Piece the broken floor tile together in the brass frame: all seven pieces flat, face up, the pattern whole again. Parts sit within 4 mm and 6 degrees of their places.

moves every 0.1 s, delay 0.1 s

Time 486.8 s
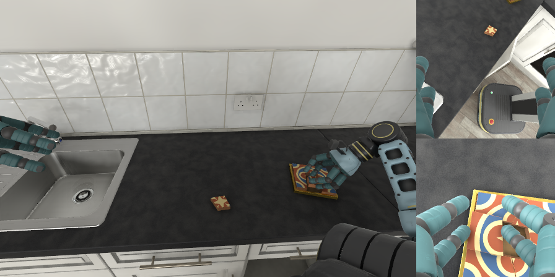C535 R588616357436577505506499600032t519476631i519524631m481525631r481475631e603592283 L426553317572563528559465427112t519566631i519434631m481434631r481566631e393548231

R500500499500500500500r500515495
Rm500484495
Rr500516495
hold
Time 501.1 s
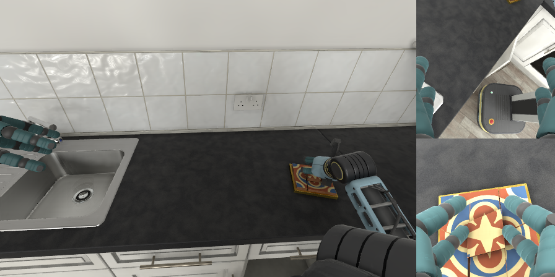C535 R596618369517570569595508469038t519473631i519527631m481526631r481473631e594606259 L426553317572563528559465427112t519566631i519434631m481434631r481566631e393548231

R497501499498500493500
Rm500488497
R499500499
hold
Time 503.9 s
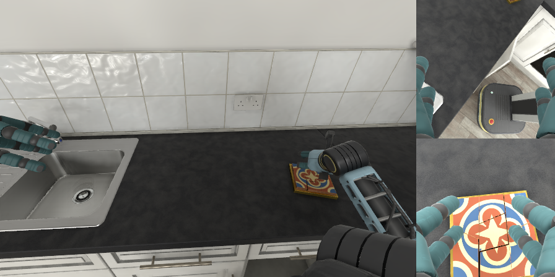C535 R591610369522570568595500469052t519466631i519534631m481534631r481466631e597603263 L426553317572563528559465427112t519566631i519434631m481434631r481566631e393548231

R449463501502498499500e506490538
R446469507503497499500e505486544
R445478511e504484547
R444487512503497500500e502481546
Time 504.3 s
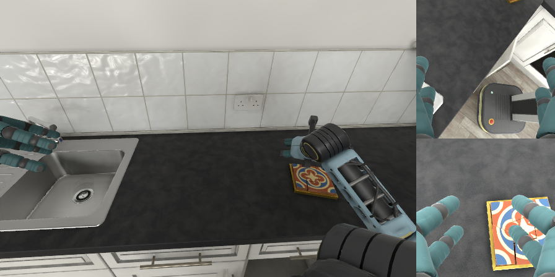C535 R574598370521568570596500472052t519466631i519534631m481534631r481466631e599600275 L426554317572563528559465427112t519566631i519434631m481434631r481566631e393548231

R442493509503497500500
R440497505503496500500
R439498501502496500500
R439499497502496500500e492464548
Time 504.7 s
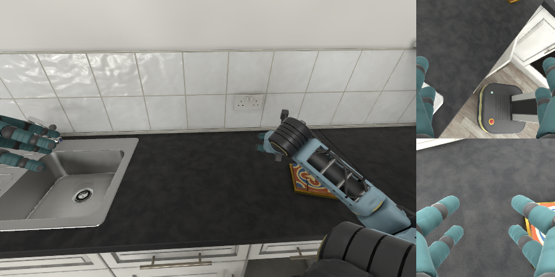C535 R554595374519565573597500475052t519466631i519534631m481534631r481466631e599593291 L426553317572563528559466427112t519566631i519434631m481434631r481566631e393548231

R440499493502497500500e488467547
R444500489503497500500e478484541
R450500487503497500500e467507533
R455499488502497500500e462520526
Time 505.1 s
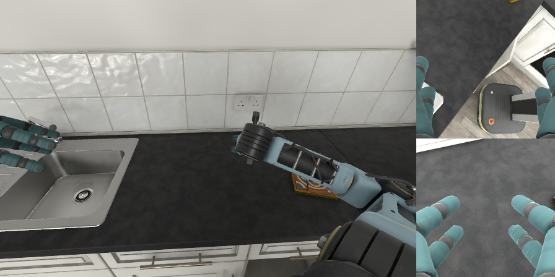C535 R534596372518563576597500477052t519466631i519534631m481534631r481466631e595583306 L426554317572563528559466427112t519566631i519434631m481434631r481566631e393548231

R462499490501497500500e465520520
R473498493
R485499496
R493499498
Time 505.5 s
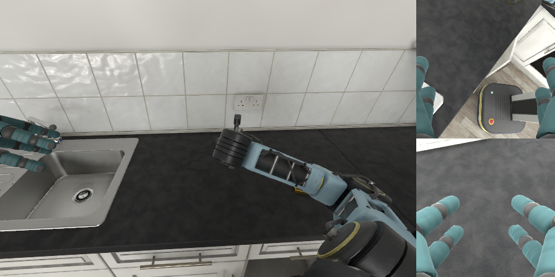C535 R522595369517562577598499479052t519466631i519534631m481534631r481466631e584589314 L426553317572563528559465427112t519566631i519434631m481434631r481566631e393548231

R498499499501499501500
hold
hold
R500499499500500500500
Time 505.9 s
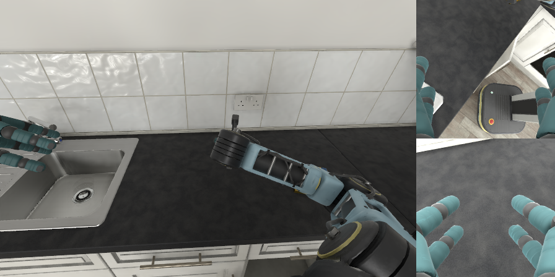C535 R521595369515561577598500480052t519466631i519534631m481534631r481466631e583590315 L426553317572563528559465427112t519566631i519434631m481434631r481566631e393548231

hold
hold
hold
Re492515495
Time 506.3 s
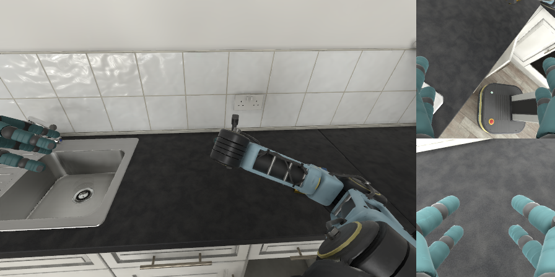C535 R521595369516562577598500480052t519466631i519534631m481534631r481466631e582590315 L426553317572563528559465427112t519566631i519434631m481434631r481566631e393548231

Re482532489
Re471546482
Re464549478
Re459547475
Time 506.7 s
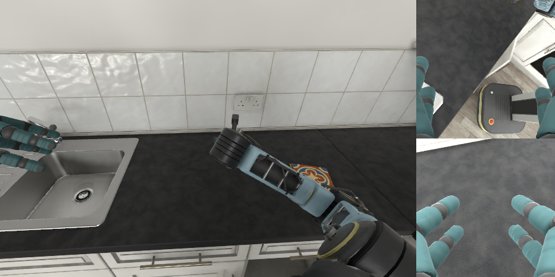C535 R521595369515562577598500481052t519466631i519534631m481534631r481466631e578598312 L426553317572563528559465427112t519566631i519434631m481434631r481566631e393548231

Re455543473
Re451538471
Re447533469
Re444528468
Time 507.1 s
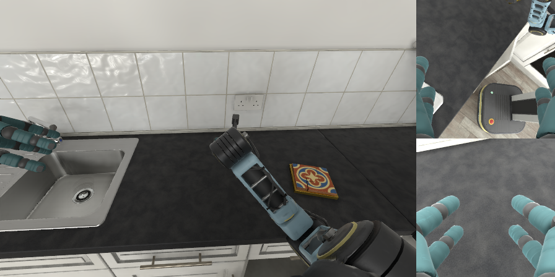C535 R521595369515562577598500481052t519466631i519534631m481534631r481466631e563614303 L426554317572563528559465427112t519566631i519434631m481434631r481566631e393548231

Re441522467
Re439516466
Re437509465
Re435501464
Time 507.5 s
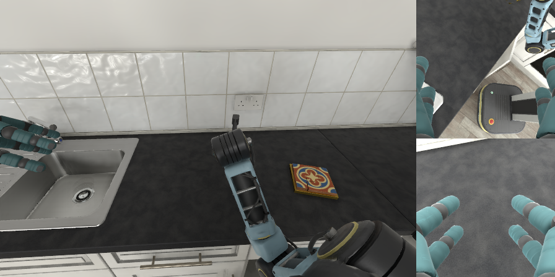C535 R521595369515562577598500481052t519466631i519534631m481534631r481466631e543622292 L426553317572563528559465427112t519566631i519434631m481434631r481566631e393548231

R501497498500502499500t500488500i500511500m500511500r500488500e445496472
R501493496500505498500e462493488
R502487493499509497500t500491500
R502481491498512496500
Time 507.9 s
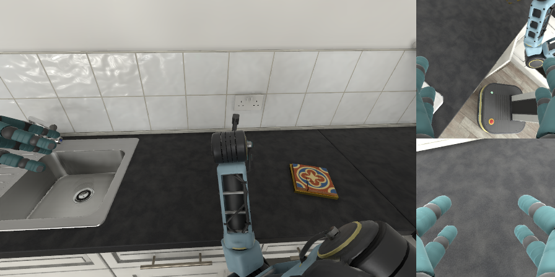C535 R522594368518562576597499477070t519456631i519542631m481543631r481457631e525622282 L427554317572563528559465427112t519566631i519434631m481434631r481566631e394548231

R503477490497515496500i500502500
R503475489497517496500e475482518
R503477490497516496500e474482514
R502481491497512497500e479485511
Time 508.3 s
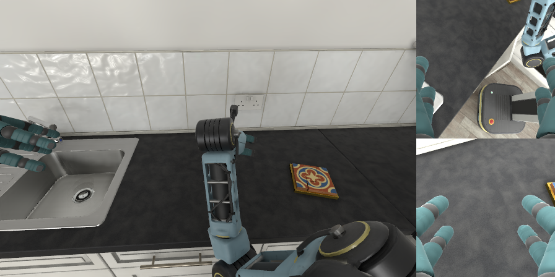C535 R523587365534563569592494461074t519455631i519545631m481545631r481455631e518617288 L426553317572563528559465427112t519566631i519434631m481434631r481566631e393548231

R502487493498508498500
hold
hold
hold
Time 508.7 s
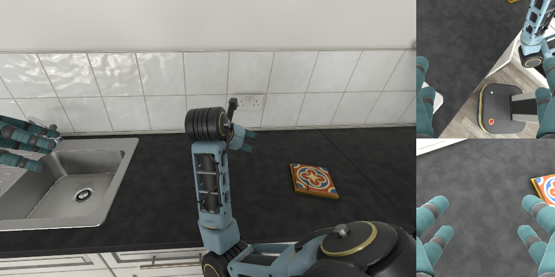C535 R524583363541564565588491453074t519455631i519545631m481545631r481455631e513613291 L427553317572563528559465427112t519566631i519434631m481434631r481566631e394548231

hold
hold
hold
R502501501
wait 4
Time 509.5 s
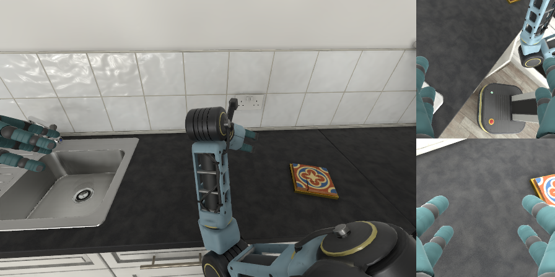C535 R524583363542564564588491453074t519455631i519545631m481545631r481455631e513613291 L427553317572563528559465427112t519566631i519434631m481434631r481566631e394548231

hold
hold
hold
hold
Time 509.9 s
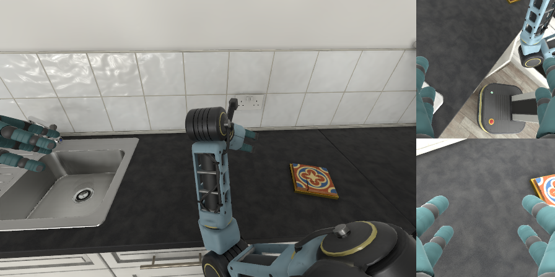C535 R524583363542564564588491453074t519455631i519545631m481545631r481455631e513613291 L427553317572563528559465427112t519566631i519434631m481434631r481566631e394548231

hold
hold
hold
hold
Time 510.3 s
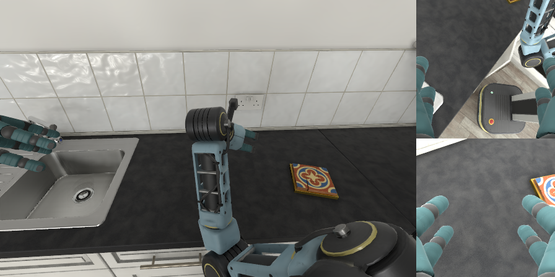C535 R524583363542564564588491453074t519455631i519545631m481545631r481455631e513613291 L427553317572563528559465427112t519566631i519434631m481434631r481566631e394548231

done
